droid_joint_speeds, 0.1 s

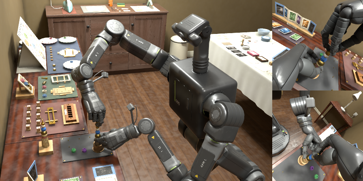R joints 128 32 -128 96 -26 54 107, 447 -83 951, 0 -1 -100, -26 97 0, 0, tips 15 43 123, 23 45 124, 6 53 125, -10 43 56, -22 42 51. L joints 24 6 -53 124 -23 -77 109, 448 -76 874, 47 -73 -50, -84 -54 0, 8, tips 15 -31 124, 15 -64 125, 6 -45 62, -10 -43 56, -22 -42 51. Torso joints 224. Base. Camera 713 970 1708, -33 -81 -48, -93 36 4

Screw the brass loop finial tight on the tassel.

[0.46, 0.13, -0.33, 0.71, -0.86, -1.13, 2.11, 1.00, 0.000, 0.000, 0.000, 0.000, 0.000, 0.000, 0.000, 0.000, 0.000, 0.000, 0.000, 0.000, 0.000, 0.000, 0.000, 0.01, -0.01, 0.00, 0.02, 0.01, -0.02, -0.01, 1.00, 0.000, 0.000, 0.000, 0.000, 0.000, 0.000, 0.000, 0.000, 0.000, 0.000, 0.000, 0.000, 0.000, 0.000, 0.000, -0.007, 0.000, 0.000, 0.00]
